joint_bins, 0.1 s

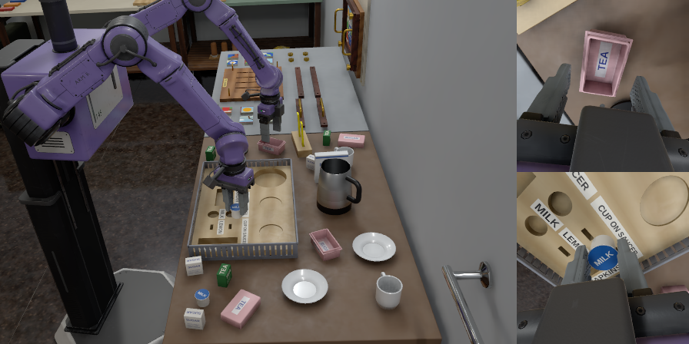R joints 131 -14 9 97 13 -38 -49, 500 -126 106, 0 -1 -100, 95 -31 0, 34. L joints 122 20 2 88 -11 -40 -9, 527 347 69, 0 0 -100, -36 -93 0, 72. Torso joints 765. Base. Camera 769 -1174 937, -16 82 -56, 99 16 -5

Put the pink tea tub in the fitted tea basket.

124 129 136 128 110 132 137 88 128 128 128 128 128 128 128 195 128 128 128 128
